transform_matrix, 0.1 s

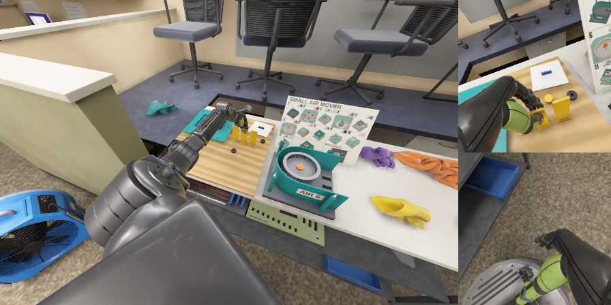R 141 -259 501, 16 70 -69, 54 -65 -53, 96, tips 15 -12 123, 21 106 124, 4 106 125, -13 107 122, -28 104 102. L 580 536 878, 19 -29 -94, -84 -55 -1, 4, tips 15 -35 124, 24 -53 126, 7 -54 126, -10 -40 66, -21 -39 60. Base. Head 50 47. Camera 71 63 1424, 44 53 -73, 77 -64 0
right matrix: 0.823 0.545 0.162 0.141 0.292 -0.650 0.701 -0.259 0.488 -0.529 -0.694 0.501; gripper: 0.096; thumb: 0.015 -0.012 0.123; index: 0.021 0.106 0.124; middle: 0.004 0.106 0.125; ring: -0.013 0.107 0.122; little: -0.028 0.104 0.102
left matrix: 0.510 -0.838 0.192 0.580 -0.788 -0.545 -0.286 0.536 0.345 -0.006 -0.939 0.878; gripper: 0.004; thumb: 0.015 -0.035 0.124; index: 0.024 -0.053 0.126; middle: 0.007 -0.054 0.126; ring: -0.010 -0.040 0.066; little: -0.021 -0.039 0.060
base: 0.000 0.000 0.000
head: 0.877 0.813

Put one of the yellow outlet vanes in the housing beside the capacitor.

right matrix: 0.823 0.544 0.162 0.141 0.291 -0.650 0.702 -0.259 0.487 -0.531 -0.693 0.501
left matrix: 0.510 -0.838 0.192 0.580 -0.788 -0.545 -0.286 0.535 0.345 -0.005 -0.939 0.878; gripper: 0.000; thumb: 0.016 -0.049 0.120; index: 0.023 -0.048 0.124; middle: 0.006 -0.051 0.124; ring: -0.010 -0.040 0.063; little: -0.020 -0.039 0.057
